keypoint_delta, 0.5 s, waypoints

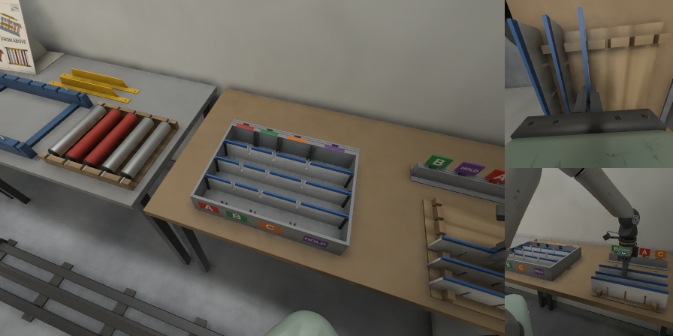R 558 566 174, 0 100 0, 32 0 95, 4. Base. Camera 635, 0 80 60, 100 0 0

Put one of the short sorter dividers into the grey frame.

R482423508502501502497501494 B500500500
